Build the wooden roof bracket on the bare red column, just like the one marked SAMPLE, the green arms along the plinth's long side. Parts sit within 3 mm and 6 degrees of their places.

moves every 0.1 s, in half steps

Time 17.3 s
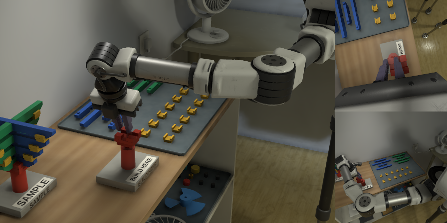C527 R472669553515593535592500461016e552616517

R486522446
R491522467
R496520487
R497512499
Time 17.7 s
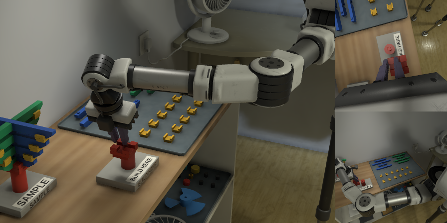C527 R470673547515593534592500461016e551618518

hold
hold
R500500500
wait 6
R501490502
R503478508
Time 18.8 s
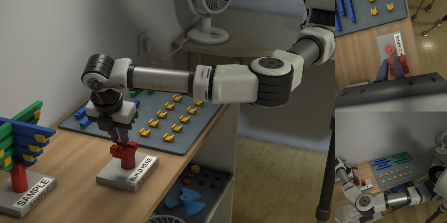C527 R470672547514593534592500461016e551618518

R509470533
R518470561
R526478590
R528486604
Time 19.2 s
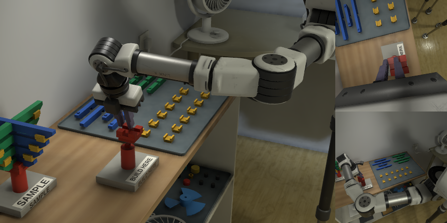C527 R474667561514593534592500461016e552616517

R531494612
R532496614
R532500614
R532502614
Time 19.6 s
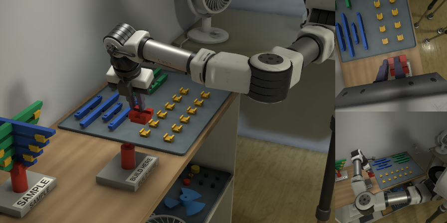C527 R479666580514593534592500461016e551616518

R532506614
R532508614
R532508616
R532508614
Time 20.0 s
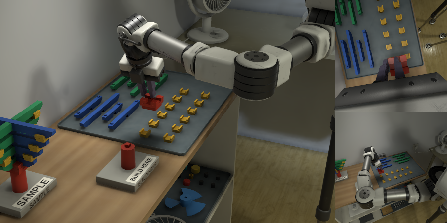C527 R487668606515593534592500461016e544617523

R532510614
R531512612
R532514614
R529514613
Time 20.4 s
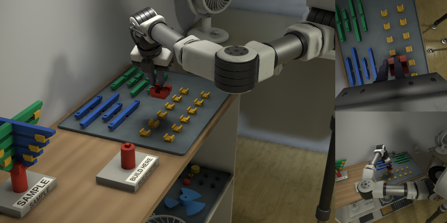C527 R492670626514593534592500461016e535617532

R532516614
R531516612
R532518614
R532520614
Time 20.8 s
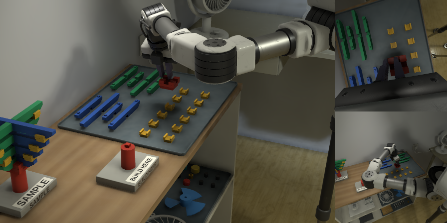C527 R499674651515593534592500461016e525618545

R533522611
R531524612
R530526610
R530530610
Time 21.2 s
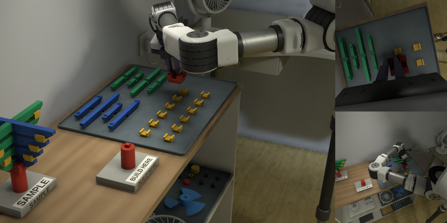C527 R505679673515593534592500461016e517619563

R530534608
R531540606
R527546594
R522552579
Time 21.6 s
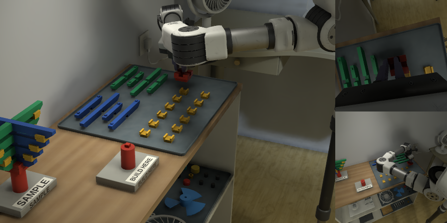C527 R511687693514593534592500461016e512622582

R514556548
R508554523
R499540504
R500528500
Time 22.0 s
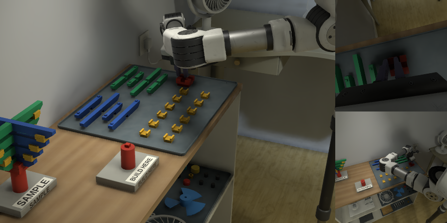C527 R512694698514593535592501461016e512627589

R499530498
R499532498497500499540
R499530498497500499540
R499530498497500499540
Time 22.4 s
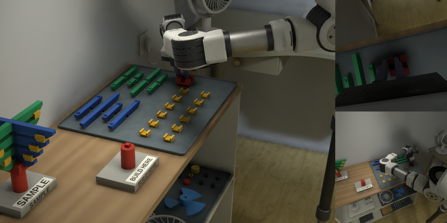C527 R512695698514592536592501461025e513628589

R498526501498500501540
R509524495496500499535
R501524496
hold
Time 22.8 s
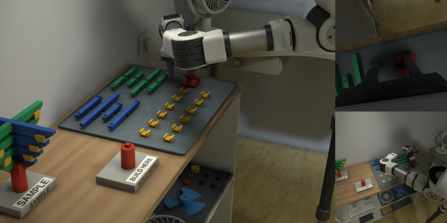C527 R512695698516592535592499461066e513628589

hold
R501522497
R501514496
R501500496
R501476496
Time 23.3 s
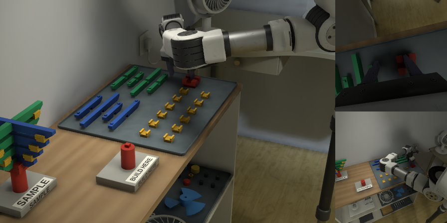C527 R512695698515593535592499462066e513628589

R501450497499502503536
R499436498
R500444500
hold
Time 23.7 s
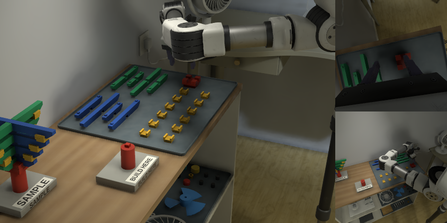C527 R512685698515593534592500461066e512622589

hold
hold
hold
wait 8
R501488497500500500464
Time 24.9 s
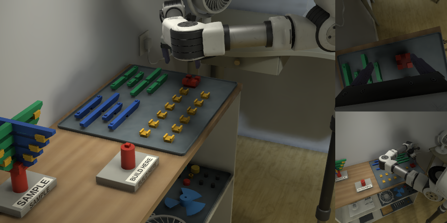C527 R512684698515593534592500461102e512621589

R506476494
R516462486
R527462478e501486477
R532488475500502500500
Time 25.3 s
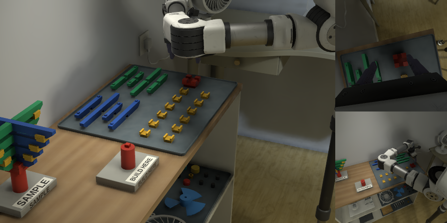C527 R515678695515593534592500461076e512618586

R530526475
R522564482
R513582489
R505580496500502500500
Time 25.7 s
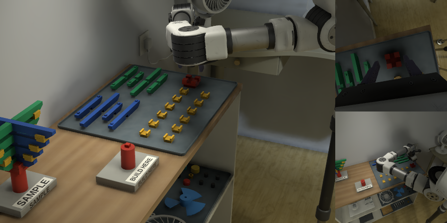C527 R520687692515593534592500460066e513623582

R501566497
R500546500
R500530500
R500514500
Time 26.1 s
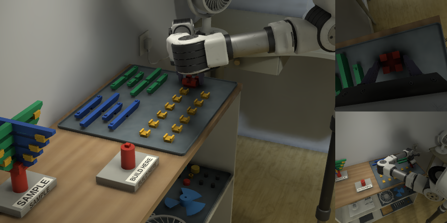C527 R520698692515593534591500459066e513628583

R500506500
hold
R500500500500500500460
R500500500500500500460
R500500500500500500460
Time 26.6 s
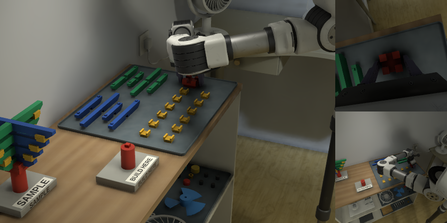C527 R520698692515593534591500459066e513629583

hold
hold
R500500500500500500460
R500498500500500500490
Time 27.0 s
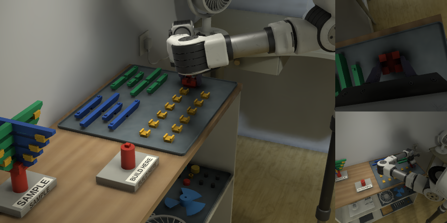C527 R520698692515593534591500459049e513629583

R499488498500500500490
R498474494500500500490
R492454475
R484442453
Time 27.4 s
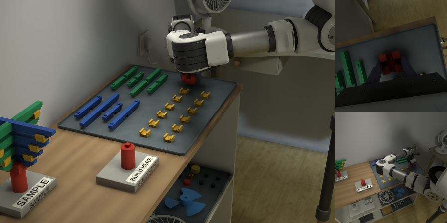C527 R519692689515593534591500460049e513626581

R473442425
R466448406
R463456394
R461462391
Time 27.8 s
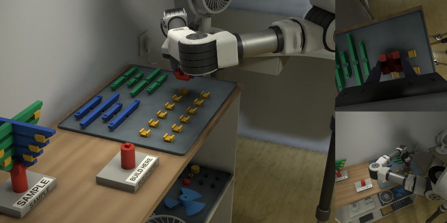C527 R513682670515593535591500460049e517620563

R461468389
R461472389
R461474389
R462476386
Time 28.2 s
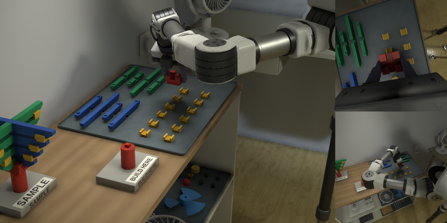C527 R505676648515593535591500460049e525618545

R462478386
R460480387498498501500
R460482387
R460482387
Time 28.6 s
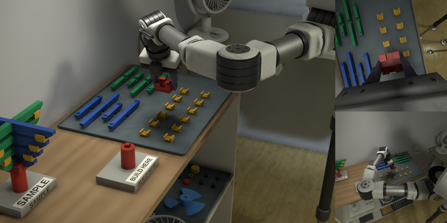C527 R497672625515593534592500460049e536616531

R460482387
R460484387
R462488386
R461490384
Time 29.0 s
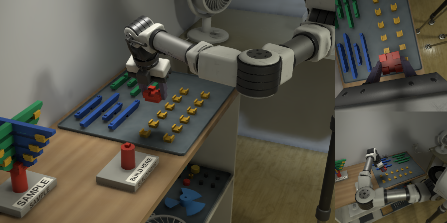C527 R490670605515593534592500460049e546615522

R460490385
R460490387
R460492387
R462494386
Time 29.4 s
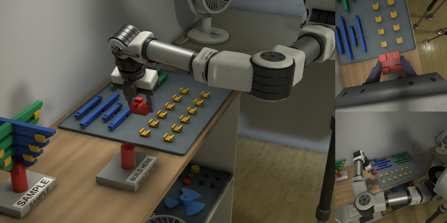C527 R481668580515593534592500460049e552614518

R461498384
R462502386
R463506394500498500500
R466510404
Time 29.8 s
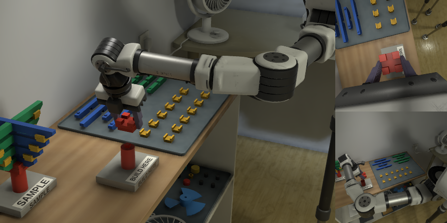C527 R474668558515593535592500461049e553615517

R472518423
R480522441
R489524466
R495520485
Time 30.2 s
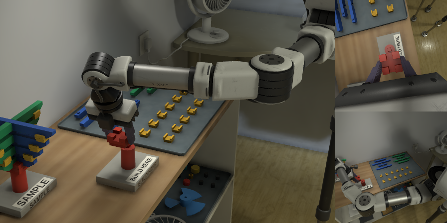C527 R471671547515593535592500461049e551616518

R497514499
hold
hold
R500498500
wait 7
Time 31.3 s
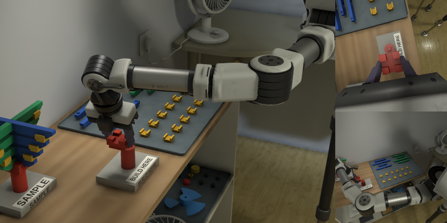C527 R470673547515593534592500461049e551617518

R504504511
R509506522
R515508533500502500500
R516508535
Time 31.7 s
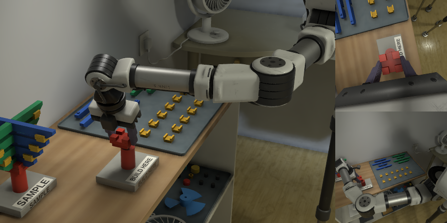C527 R472674551515593534592500461049e552617517

R513510532
R510508524
R507508515
R503508508
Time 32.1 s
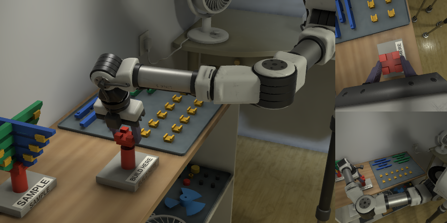C527 R474676556515593534592500460049e553619517

hold
hold
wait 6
R500502500
R500502500502500499500
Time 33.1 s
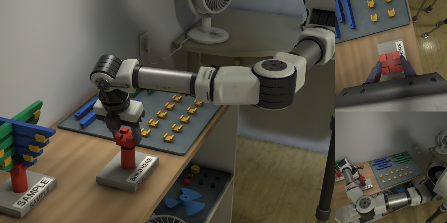C527 R474677556515593534592500460049e553619517

R500504500
R500504500
R500506500
R500508500
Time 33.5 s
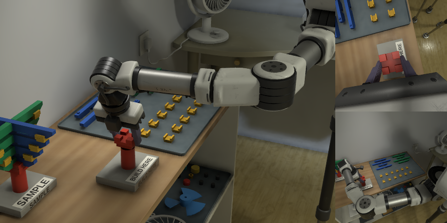C527 R474677556515592535592500460049e553620517

R500510500
R500510500
R500506500
R500504500
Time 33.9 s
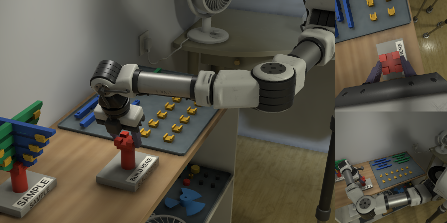C527 R474679556515592535592500460049e553621517

hold
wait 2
R500500500500500500517
hold
hold
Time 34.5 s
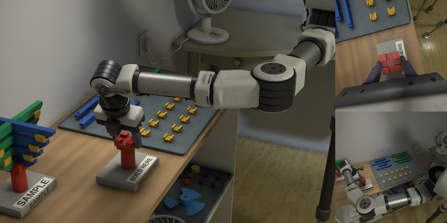C527 R474679556515592535592500460058e553621517

hold
hold
hold
R500494500
R500482500
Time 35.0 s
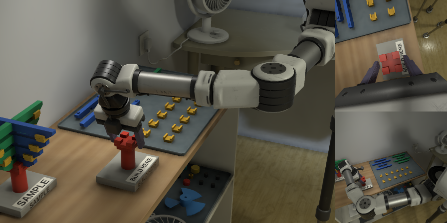C527 R474679556515592535592500460066e553621517

R499464504
R500448513
R499444540500500500462
R497454575
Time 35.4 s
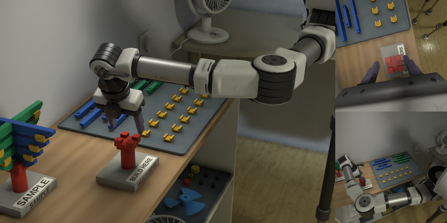C527 R474669561515593535592500460066e552616517

R496470602
R494484614
R493492618
R494500620
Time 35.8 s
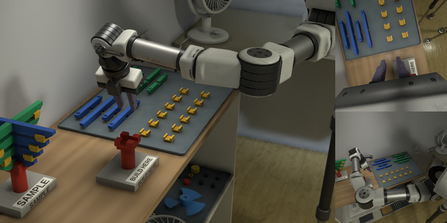C527 R473666584515593535592500460028e545614522

R496504620
R496508620500500500500
R495510618
R495514618
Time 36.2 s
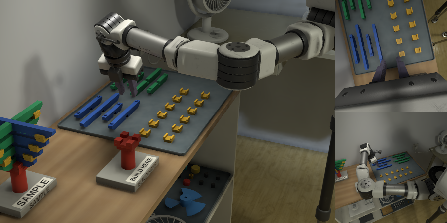C527 R472668607515593534592500460028e536615531

R495516618
R495518618
R495518618
R495520618
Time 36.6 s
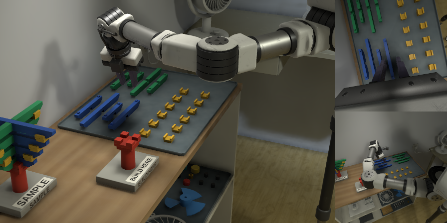C527 R471671631515593534592500460028e526616544

R495522618
R494524616
R494526616500500500500
R494528616
